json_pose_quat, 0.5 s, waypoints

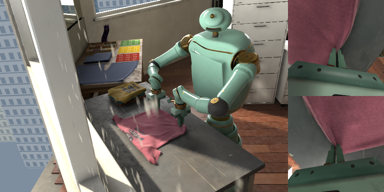R 378 -196 814, 1 0 -100, 100 0 1, 6. L 360 46 814, 0 1 -100, -100 0 0, 4. Base. Camera 1080 1063 1676, -39 -80 -47, -88 47 -8
{"right": {"position": [0.378, -0.196, 0.814], "rotation": [0.002, 0.707, 0.708, 0.002], "gripper": 0.006}, "left": {"position": [0.360, 0.046, 0.814], "rotation": [0.002, -0.706, 0.708, 0.002], "gripper": 0.004}, "base": [0.000, 0.000, 0.000]}

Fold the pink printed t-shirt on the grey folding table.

{"right": {"position": [0.395, -0.197, 0.868], "rotation": [0.000, 0.685, 0.728, 0.016], "gripper": 0.000}, "left": {"position": [0.380, 0.050, 0.869], "rotation": [0.000, -0.724, 0.689, -0.012], "gripper": 0.001}}
